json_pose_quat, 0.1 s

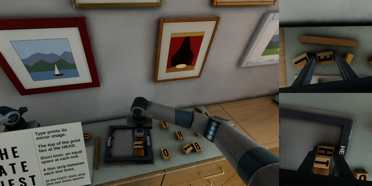R 585 -107 42, 0 0 -100, -18 -98 0, 49. L 680 464 39, 12 2 -99, 14 -99 0, 60. Base. Camera 165 -16 719, 77 -16 -62, -20 -98 0
{"right": {"position": [0.585, -0.107, 0.042], "rotation": [0.000, -0.996, 0.089, -0.001], "gripper": 0.049}, "left": {"position": [0.680, 0.464, 0.039], "rotation": [0.005, -0.996, -0.068, -0.061], "gripper": 0.060}, "base": [0.000, 0.000, 0.000]}

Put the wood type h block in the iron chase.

{"right": {"gripper": 0.064}, "left": {"position": [0.681, 0.464, 0.039], "rotation": [0.007, -0.996, -0.068, -0.062], "gripper": 0.041}}
